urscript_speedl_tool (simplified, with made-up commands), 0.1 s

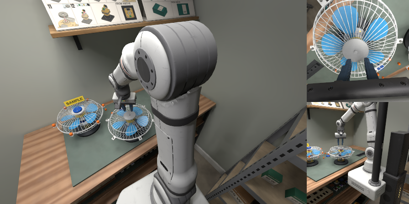R -147 484 476, 0 99 17, -100 0 1, 30. Base. Camera 707, 0 67 74, 100 0 0

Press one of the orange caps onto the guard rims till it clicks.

speedl(in_tool([-0.232, 0.102, 0.023, 0.00, 0.16, 0.03]), a=5)
rq_move(180)
set_base([0.000, 0.000, 0.00])
